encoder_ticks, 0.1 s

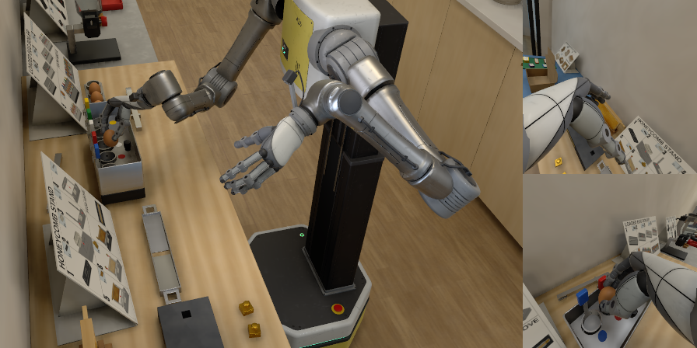R joints 29 4 -41 100 -25 -104 109, 643 -60 209, 45 20 -87, 49 -87 5, 28, tips 15 28 134, 25 70 135, 7 75 135, -11 47 60. L joints -26 67 61 136 -117 77 -76, 428 479 494, 74 -36 -56, -41 -91 5, 104, tips 9 10 133, 25 -112 135, 6 -113 135, -11 -113 131. Torso joints 849. Base. Camera 694 1385 1267, -26 -72 -65, -95 29 6
2379,2090,1583,3184,1759,865,3284,28,15,28,134,25,70,135,7,75,135,-11,47,60,1753,2806,2738,3595,713,2928,1181,104,9,10,133,25,-112,135,6,-113,135,-11,-113,131,849,0,0,2048

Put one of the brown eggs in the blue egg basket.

2382,2056,1554,3095,1743,906,3341,13,14,40,131,25,64,133,6,69,133,-11,47,60,1753,2807,2737,3597,713,2929,1183,104,9,10,133,25,-112,135,6,-113,135,-11,-113,131,850,0,0,2048
